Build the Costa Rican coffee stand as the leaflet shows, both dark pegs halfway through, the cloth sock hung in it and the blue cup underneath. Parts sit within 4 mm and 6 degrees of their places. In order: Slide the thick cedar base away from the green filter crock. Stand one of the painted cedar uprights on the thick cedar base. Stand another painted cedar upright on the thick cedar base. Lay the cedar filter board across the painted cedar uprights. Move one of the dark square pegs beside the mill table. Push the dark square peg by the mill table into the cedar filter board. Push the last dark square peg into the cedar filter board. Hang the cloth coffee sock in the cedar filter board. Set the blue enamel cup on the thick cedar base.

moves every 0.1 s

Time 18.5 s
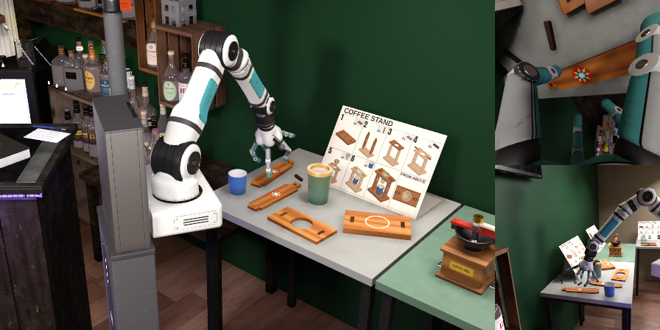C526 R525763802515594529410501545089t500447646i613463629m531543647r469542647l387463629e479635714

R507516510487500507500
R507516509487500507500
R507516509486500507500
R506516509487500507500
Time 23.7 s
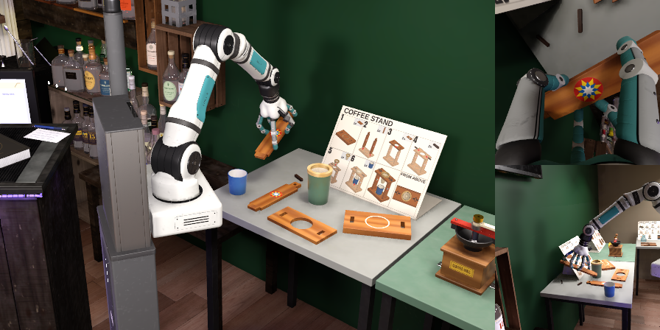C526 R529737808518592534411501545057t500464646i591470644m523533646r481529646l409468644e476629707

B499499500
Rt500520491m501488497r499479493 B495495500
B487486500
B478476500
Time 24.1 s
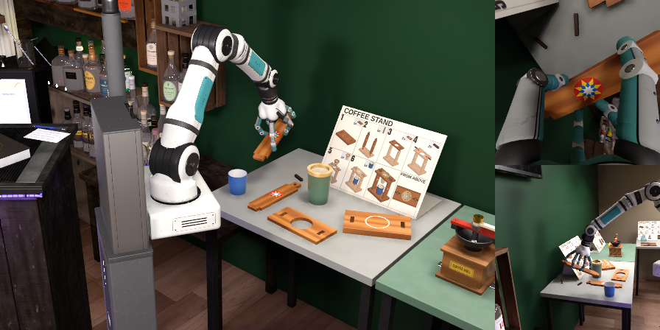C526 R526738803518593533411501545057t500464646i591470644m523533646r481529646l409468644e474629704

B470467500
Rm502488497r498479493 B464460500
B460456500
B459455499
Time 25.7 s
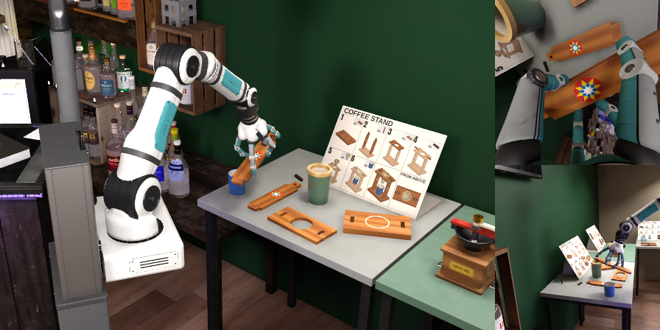C526 R513736754521592533414501550057t500464646i591470644m523532645r481529646l409468644e455629655

R552495482501516498500
R555495480501517497500
R556496477500518496500
R555496476500518495500m505488498
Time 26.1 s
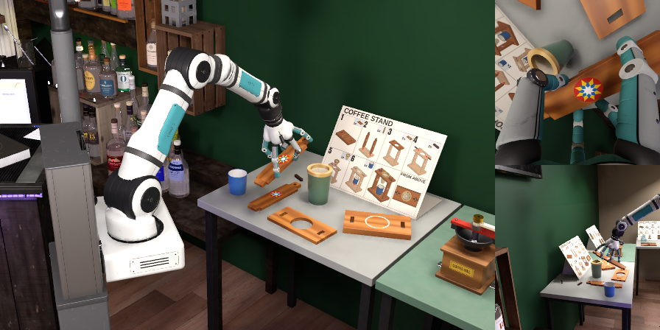C526 R537735746532591527430504571057t500464646i591470644m523532645r481529646l409468644e463632655

R555497475500517494500
R555498475500517493500
R555500474499517492500
R555500474499517491500
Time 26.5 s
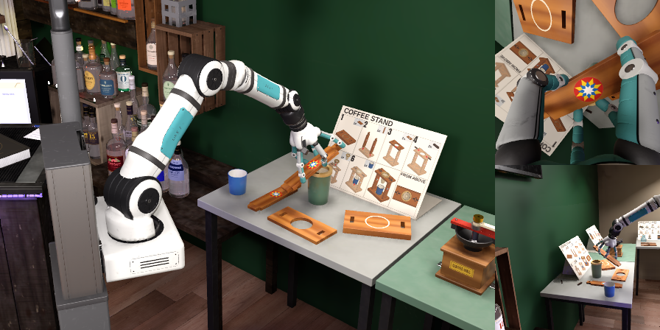C526 R562735735547587516450510586058t500464646i591469644m524532646r481529646l409468644e470637655

R554500474499516489500
R554500474499515488500
R554499474499514486500
R555498475498514484500
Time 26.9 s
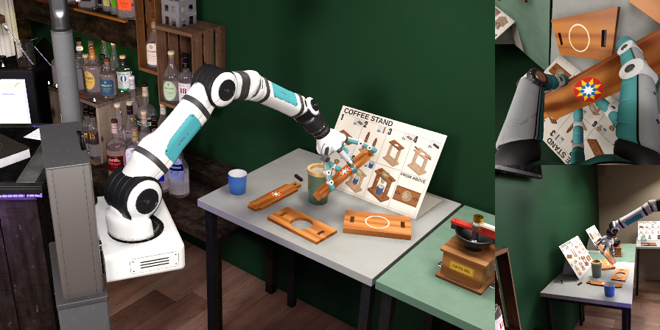C526 R587735724564577503473518595058t500464646i591469644m524532646r481529646l409468644e479644657

R555497476498513483500
R555497477499512481500
R555495478499511478500
R555494479499510476500
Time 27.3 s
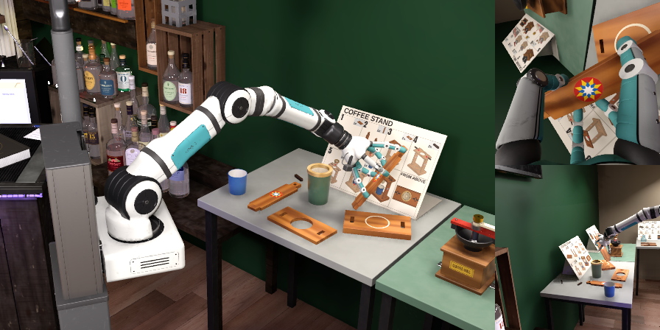C526 R613733714582556489497524597058t500464646i591469644m524532646r481529646l409468644e488657659

R553493479500509474500
R549494479501508474500
R537501483501505478500
R524508488501503483500
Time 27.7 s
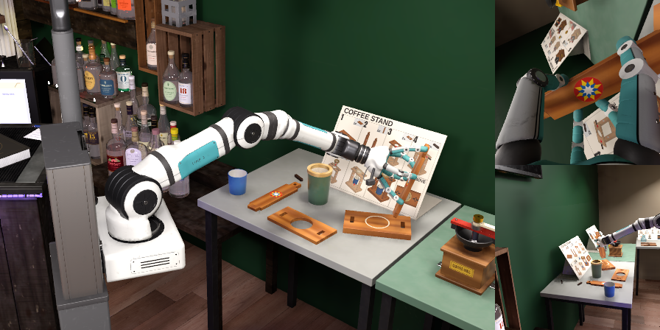C526 R632733706594527480514521597058t500464646i591469644m524532646r481529646l409468644e497676661

R511506493500502490500
hold
hold
hold
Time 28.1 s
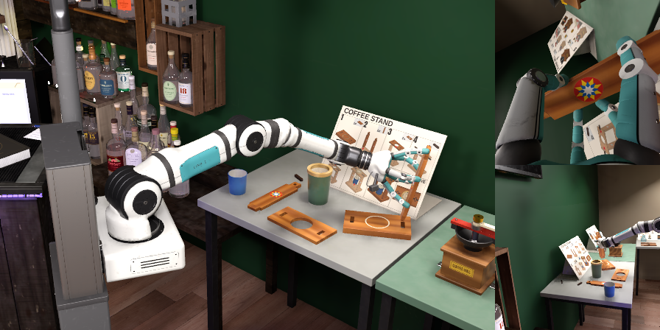C526 R634734706595522479517520597058t500464646i591469644m524532646r481529646l409468644e499682661

R500508500501498500500
R501516500502497500500
R501516500502497500500
R501511500
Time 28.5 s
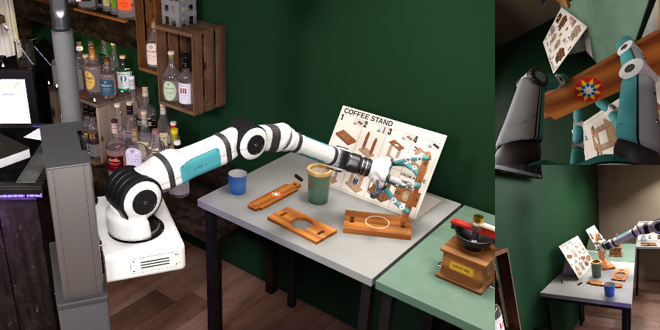C526 R635740706596522483513518598058t500464646i591469644m524532646r481529646l409468644e499684661

R502505501
R504501502
R504500503
R503499502501500498500
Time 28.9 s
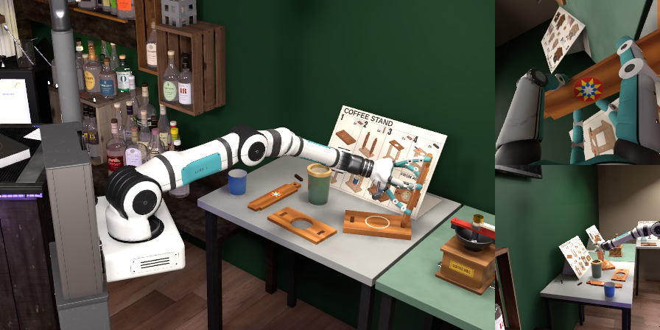C526 R636741708596522483513518598058t500464646i591469644m525532646r481528646l410468644e500689661

R497499500501500494500
R491499497502500491500
R487499495503500491500
R487500495503500491500
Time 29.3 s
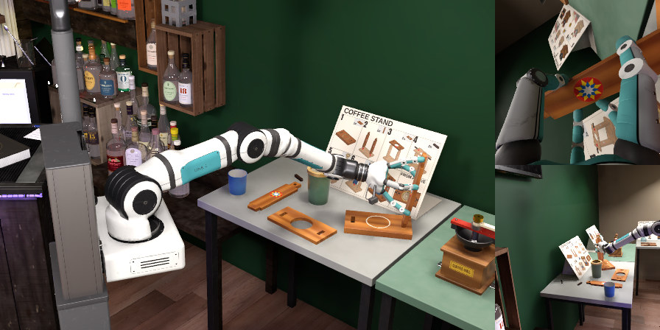C526 R633741707598513483515514598058t500464646i591469644m525532646r481528646l410468644e499687662

R487501496502500491500
R487501496502500492500
R488501495502500493500
R490501495501500494500
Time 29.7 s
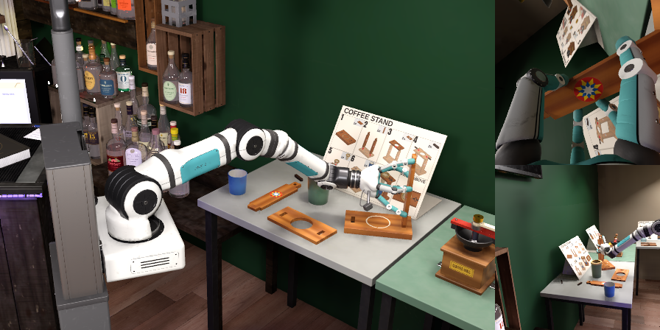C526 R628741706599502484516509598058t500464646i590469644m525532646r481528646l410468644e498685662

R494500496
hold
R499499498
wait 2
R499501498
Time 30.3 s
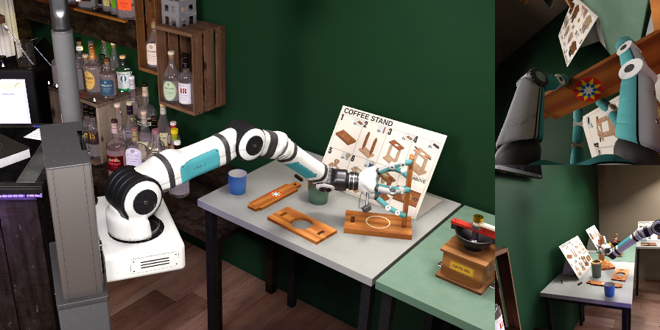C526 R627742705599499484516508598058t500464646i590469644m525533646r481528646l410468644e498686662

R499504498
R499505498
R499505498
R499504498
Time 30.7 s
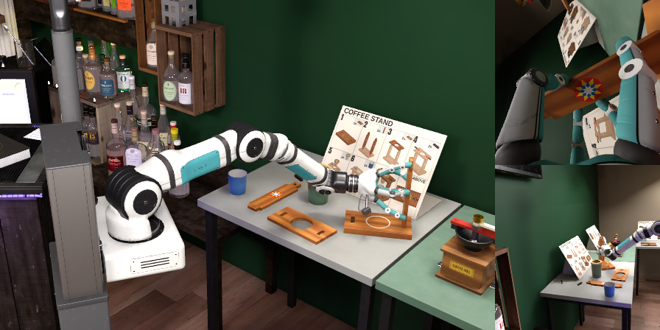C526 R627744705599499484516508598058t500464646i590469644m525533646r481528646l410468644e499687663

hold
hold
R499499499500500500500m502488497
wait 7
Rt500517494m499493499r501484495
Rt500507498i500501500m500496500r500494499l500501500
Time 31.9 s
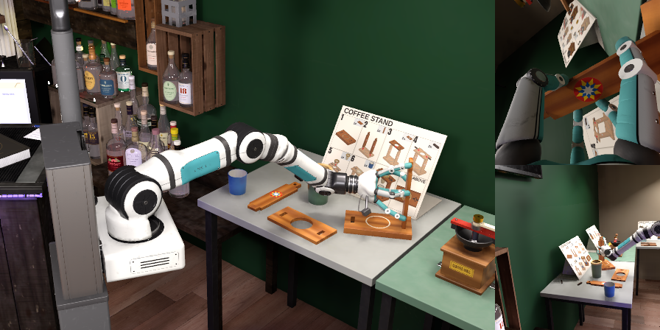C526 R627745705599499484516508598058t500464646i590469645m525533646r481529646l410468644e499688663

Rt500499500i500499500m501500500r499500500l500499500
Ri501500500m501500500l501500500
Rt500499500i500501500r499500500l500501500
Ri500501500m502500500l500501500
Rt500498500m503502500r498501500
Rt500492500i505499497m505505500r494506500l495500498
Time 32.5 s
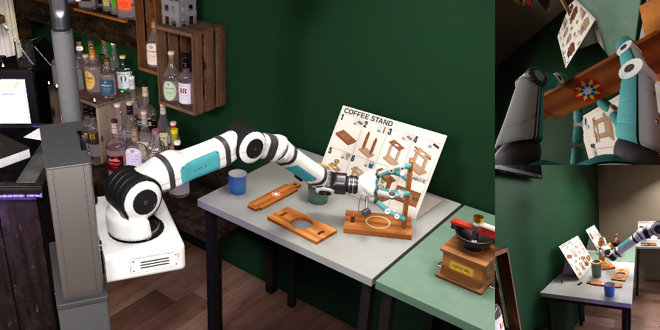C526 R627745705599499484516508598065t500461647i590469644m527535647r479531647l410468644e499688663

Rt500488500i513497492m507510500r490511500l484498491
Rt500489500i515497491m506509500r490511500
Rt500493500i513497491m503506500r494507500l487497491
Ri510497493m500501500r498503500l490497492
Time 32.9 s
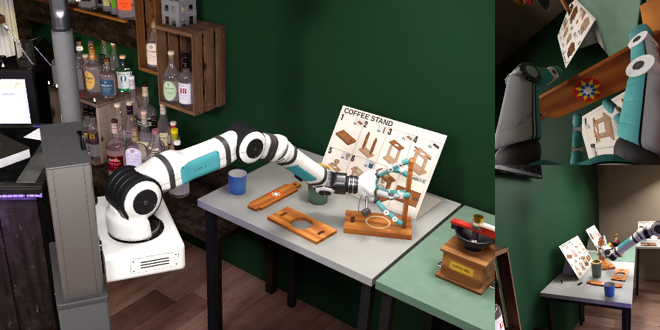C526 R627745705599499484516508598089t500449647i604466636m533544647r470541647l396466636e499688663

R499498499i508497494l492498494
R492498500m498498500
R484497501i502499498
R478490503l499500499
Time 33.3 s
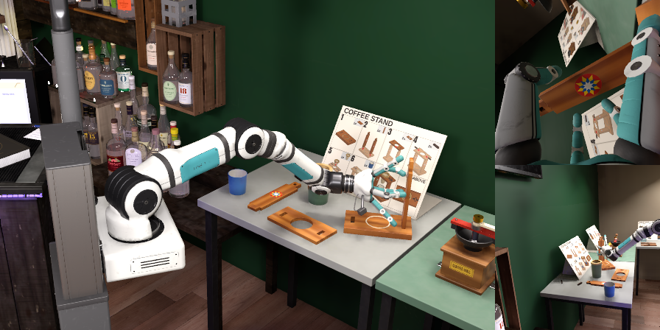C526 R623744706599499484516508598088t500448647i611464631m531543647r470542647l388464630e497685663

R476484503i502500498
R483487502
hold
Ri503499497
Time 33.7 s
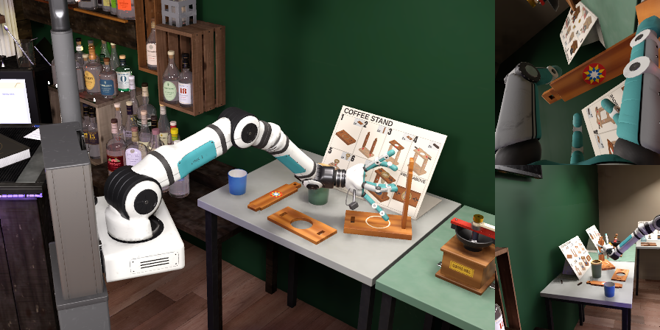C526 R617740707599499484516508598088t500448647i611464631m531542647r470542647l387463629e494677664

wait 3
R499498499i502499498
hold
hold
Ri500500499
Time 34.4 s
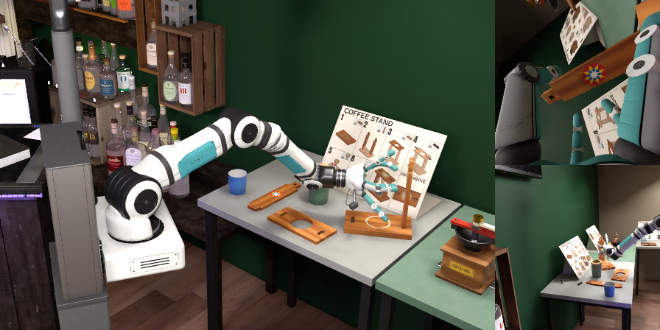C526 R617740707599499484516508598088t500448647i613463629m531542647r470542647l387463629e494677664

Ri499500500
R498498499500500501500t500499500m501500500r499501500
R489493500498502507500i501500500
R479487502495504515500
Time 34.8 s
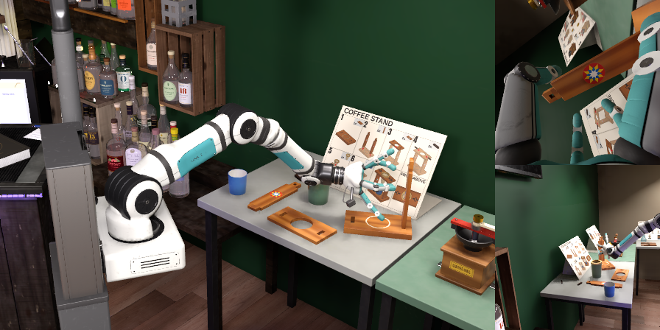C526 R614739707598506482517512598089t500447647i613463629m531542647r469543647l387463629e493674664

R473489503493504521500
R473499501493504526500m500501500
R472506502494501528500
R470507505496498528500
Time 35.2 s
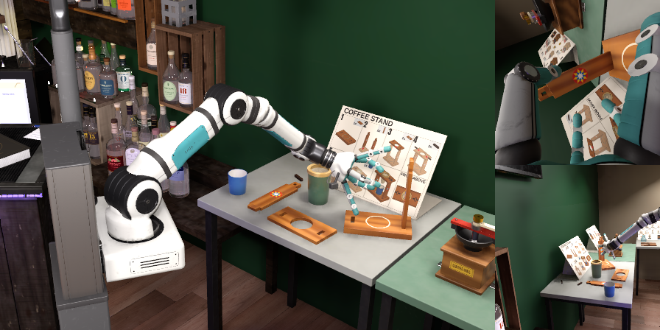C526 R602740708589539477512528595090t500447647i613463629m531543647r469543647l387463629e486660664

R467506509498495527500
R465504514500492527500
R462502518502489525500
R459501522503487523500
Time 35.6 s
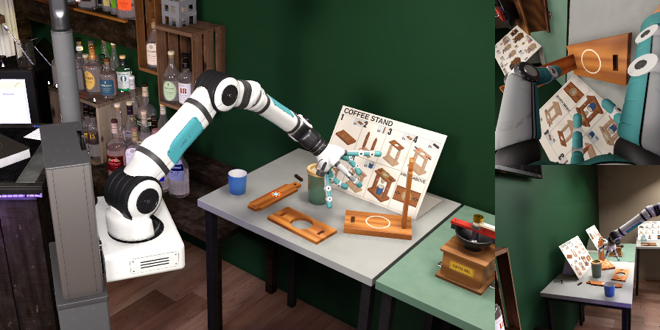C526 R585743716571569488488529595090t500447647i613463629m531543647r469543647l387463629e480649660

R457500526504484520500
R454499529505482518500
R451498530506481516500
R449499531506481515500
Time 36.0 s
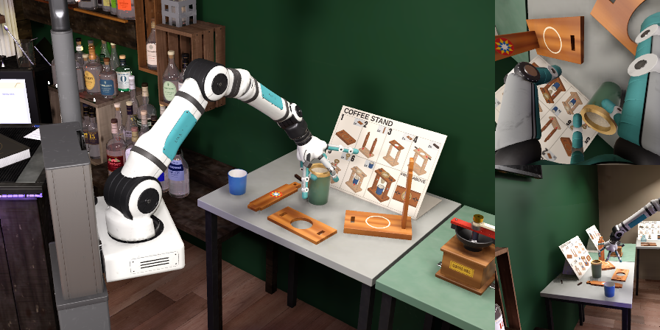C526 R564744729552585509458516589090t500447647i613463629m531543647r469543647l387463629e474640657

R448502532506480512500
R447505532505479510500
R447510530504480508500
R448517530503481507500
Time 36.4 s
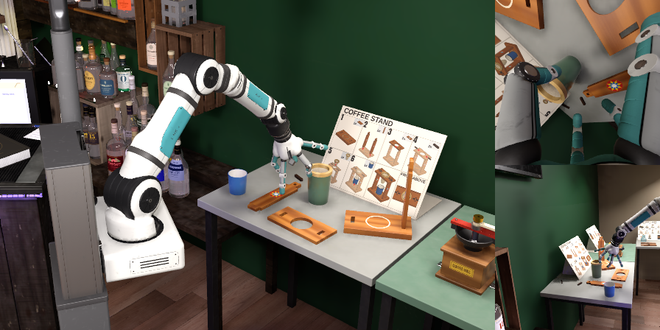C526 R541747743534590527432504573090t500447647i613463629m531543647r469543647l387463629e468636657

R452526529502482505500
R459534527501484504500
R474536521501489503500
R489532515501494502500
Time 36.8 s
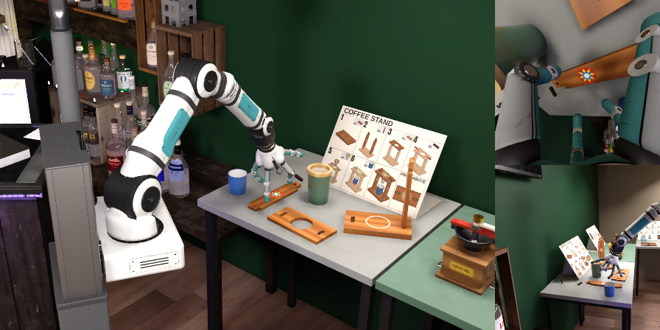C526 R526762755524591534419500558090t500447647i613463629m531543647r469543647l387463629e466641664

R497520507500497501500
hold
hold
hold
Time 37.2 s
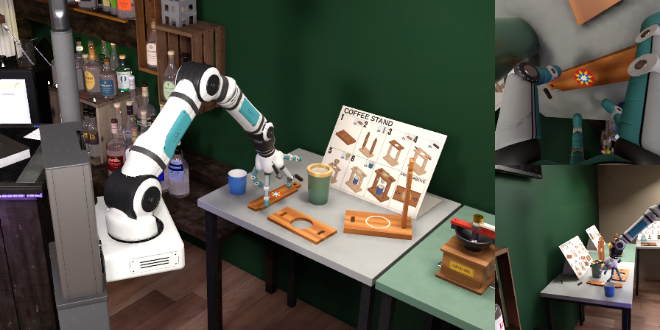C526 R526765756523591534418499557090t500447647i613463629m531543647r469543647l387463629e468645667

R502504503495500504500
R505509507489500507500
R506511508487499509500
R505510508487499509500
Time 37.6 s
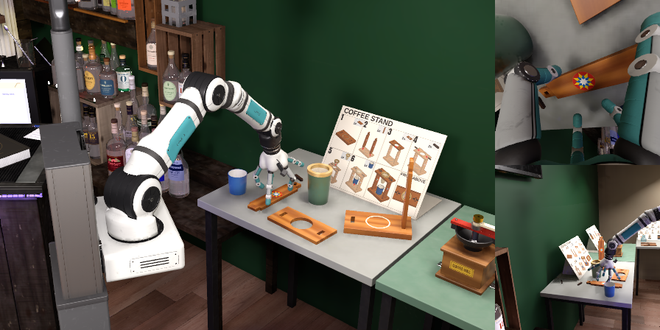C526 R528769759513597520417499556090t500447647i613463629m531543647r469543647l387463629e471654672

R505510507487500509500
R505510507487500508500
R504512505490500507500
R502514503493500505500
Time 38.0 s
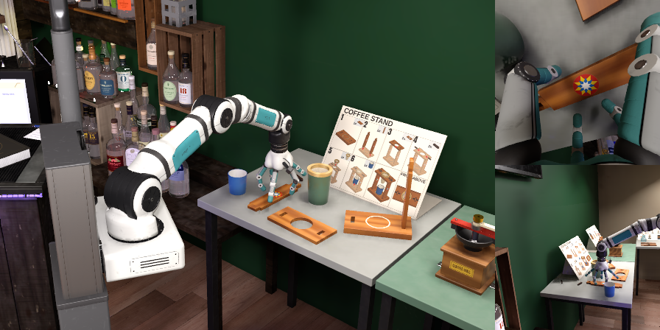C526 R529775761501600502417500556090t500447647i613463629m531543647r469543647l387463629e476673679

R501514501496500502500
R500512499
R499506499
hold
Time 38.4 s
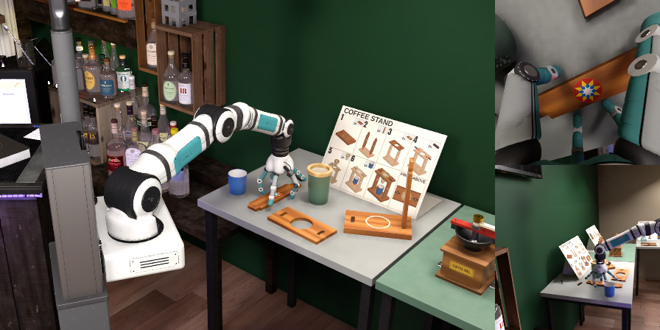C526 R530779762500600500417500556090t500447647i613463629m531543646r469543646l387463629e477681681

hold
R499501498500500500500t500502500m499499500r501499500
Rt500505500m497496500r503496500
hold
Rt500505500
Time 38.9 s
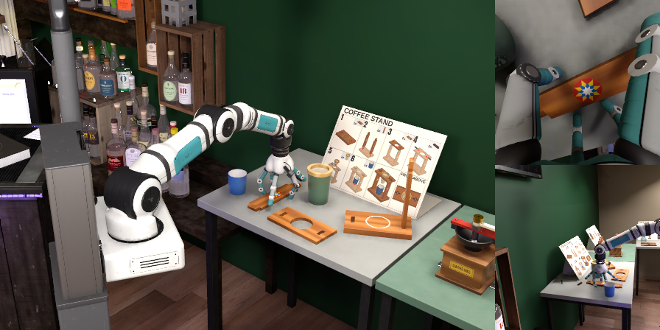C526 R529779762500600500417500556086t500450647i613463629m531542646r469542646l387463629e477681681

Rt500505500m497496500r503496500
Rt500505500r503496500
Rt500505500m497496500
Rt500505500m497496500r503496500
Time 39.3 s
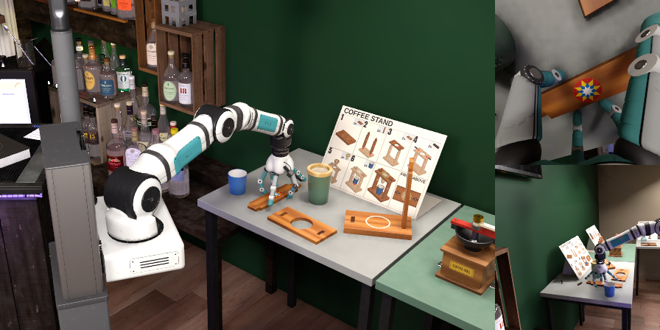C526 R529779762500600500417500556077t500456647i613463629m528538646r472538646l387463629e477681681

Rt500505500r503496500
Rt500505500m497496500r503496500
Rt500505500m497496500r503496500
Rt500505500r503496500
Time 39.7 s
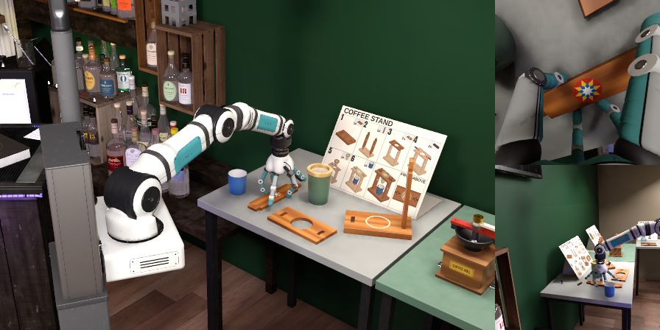C526 R529779762500600500417500556068t500461647i613463629m526536647r475535646l387463629e477681681

Rt500501500m500501500r503496500
Rr503496500
Rr503496500
Rr503496500
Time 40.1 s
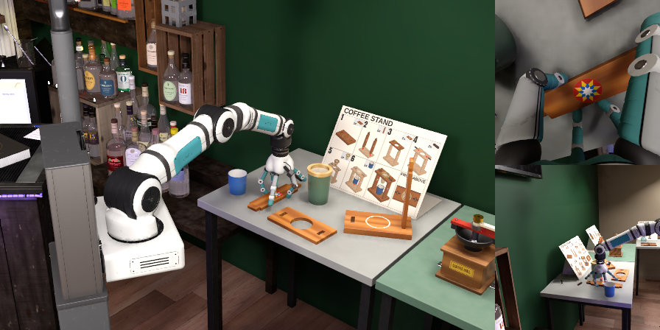C526 R530779762500600500417500556064t500462647i613463629m526536646r478530646l387463629e477681681

Rr503496500
Rr503496500
Rt500508497i499500501m497495499r503496498l502500502
Rt500516494i496501504m493489497r507491496l506502505
Rt500522491i494502505m489485495r510486493
Rt500520492i493502506m491486495l506502505
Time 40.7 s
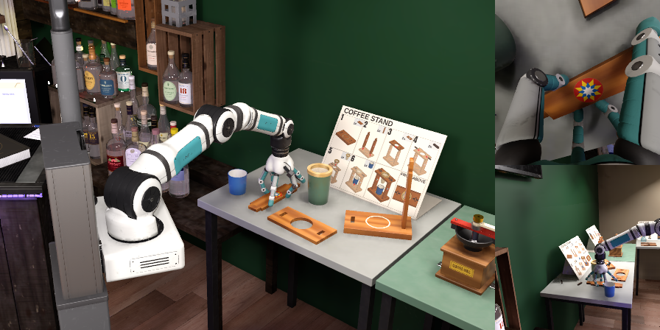C526 R530779762500600500417500556057t500464646i608465633m521533645r482529646l393465634e477681681

Ri494502505m494487496r508484493l506502505
Ri494502505m497488497r506483494l506502505
Ri494502505r505482494l506502504
R499499498i494502504m497488497l506502504
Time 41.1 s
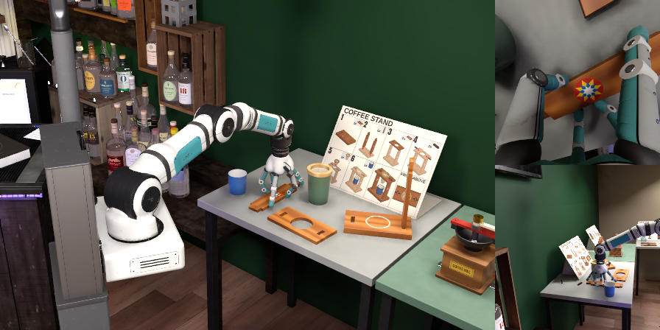C526 R530779762500600500417500556057t500464646i602467639m521533645r482529646l399467639e477681681

R499491498i497501502r504482494l507502504
R499480498t500520492m498487497l507502504
R499463499
R499451498499501499500r503481493l506503503
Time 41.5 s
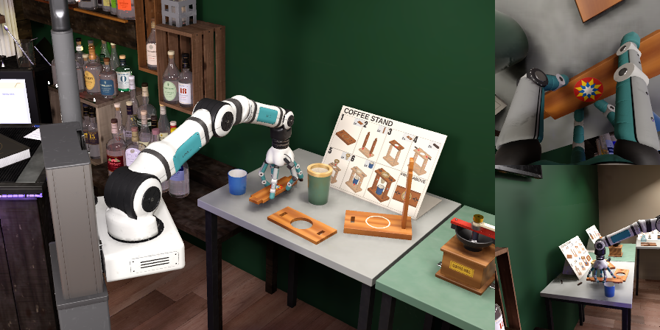C526 R530768762501600500417500556056t500464646i597469642m521532645r482529646l405468642e476676680

R500444493497505496500
R501443489495509491500r502480493l505503503
R504451485493513485500
R508464481492515481500r501479493
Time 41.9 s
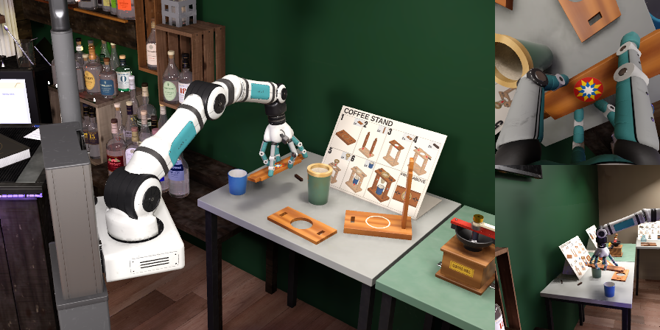C526 R532747756516598491429518568056t500464646i597468642m522532646r482529646l408469644e471662677

R512476481494516478500
R516483482496515476500
R520487482498514474500m499488497r500479493
R524489483500512473500
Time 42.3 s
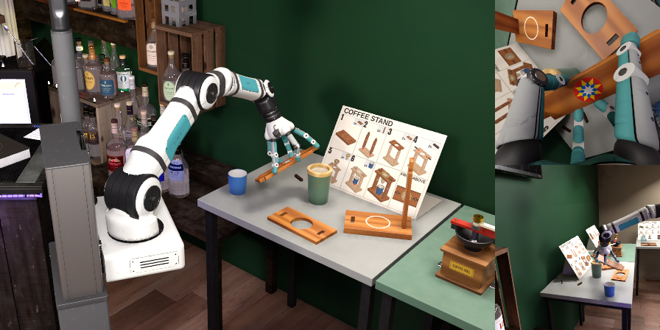C526 R539740750543588481452540579056t500464646i597468642m522532646r482529646l409468644e466654675

R529490482502510473500
R533490482504508473500t500520492m500488497r499479493
R537489480506507473500
R540488478507506474500
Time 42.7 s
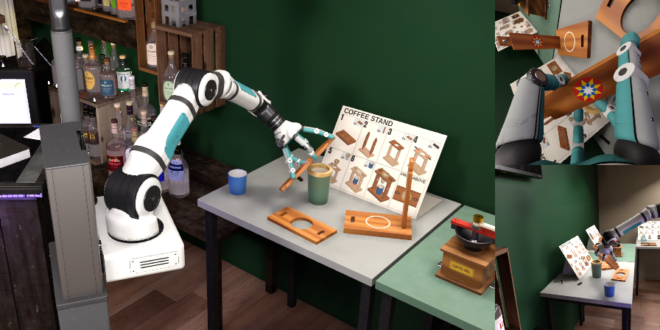C526 R556734741574564479485547587057t500464646i597468642m522532646r482529646l409468644e465651673

R544487474508505476500m500489497r498478493l502503501
R546488470510504477500
R547488466510504478500
R547490464510505480500
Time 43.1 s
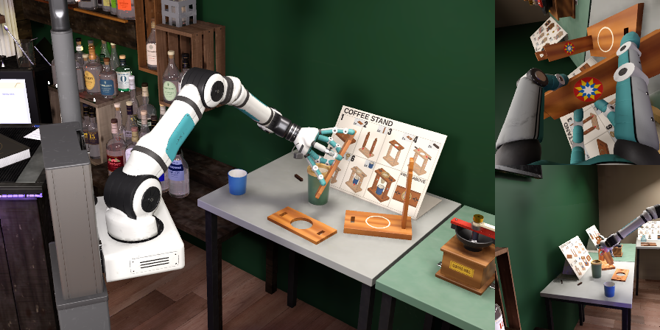C526 R575729730588542480503538593057t500464646i597468642m522532645r482528646l409468644e470650669

R546497461510505481500m501489498r497478493
R542504462510504483500
R530513471507503488500
R517519482504502493500
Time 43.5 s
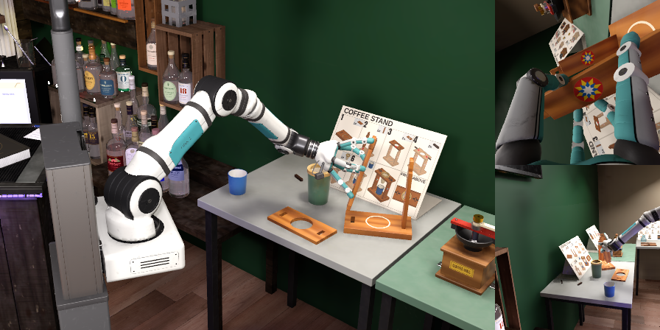C526 R593730716595524479516522596057t500464646i597468642m522532646r481528646l409468644e479655666

R506514492
R501505496
hold
hold
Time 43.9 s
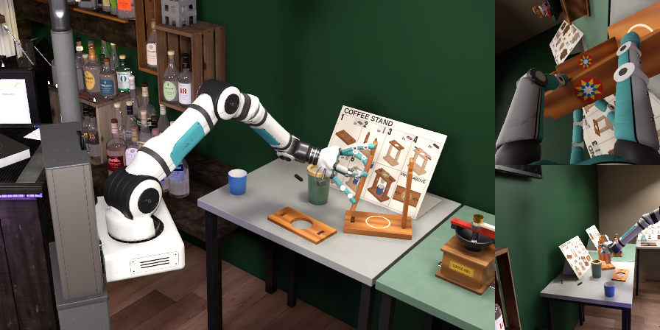C526 R594734714595522479517520596057t500464646i597468642m522532646r481528646l409468644e481658667

R500508499502499500500
R501516499503498500500m502489497
R501514499
R501508500501499500500
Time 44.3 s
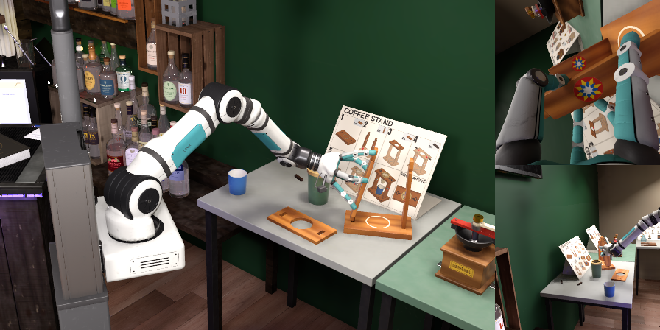C526 R595740714596522481515518597057t500464646i597468642m522532645r481528646l409468644e482660667

R503503502
R505500502
R504500502501500499500
R502500502501500497500
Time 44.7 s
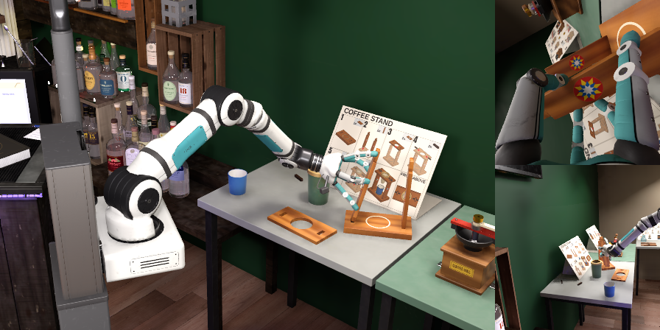C526 R597741716596522481515517597057t500463646i597467642m523531645r481528646l410469644e483662668

R496499501501500494500
R490499498502500492500
R487500496503500491500
R488501495503500491500
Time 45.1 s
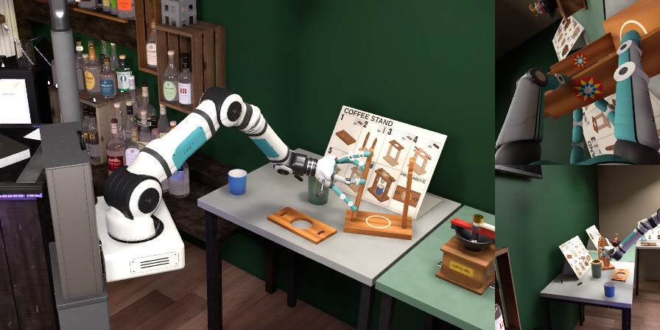C526 R593741715598511482517513598057t500463646i597467641m523531645r481528646l410469644e483664669

R488501495502500491500
R488502496502500492500
R488502496502500494500
R490501496502500495500
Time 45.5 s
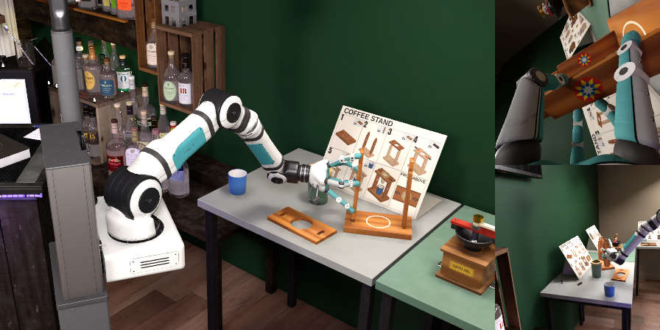C526 R588741714598501482518508598057t500463646i598468641m523532645r481528646l410468644e482666671

R493500497501500497500
R497500498
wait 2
R500500498
R499502498
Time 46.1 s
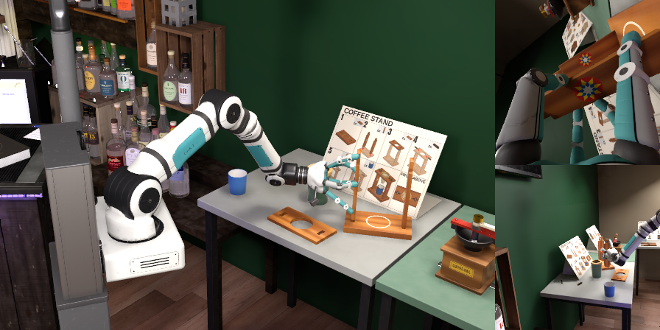C526 R587742714598499482518507598057t500463646i598468642m523532645r480528646l410468644e482667672

R499504498
R499505499m502490498r499479492l501503501
R499505498
R499504498
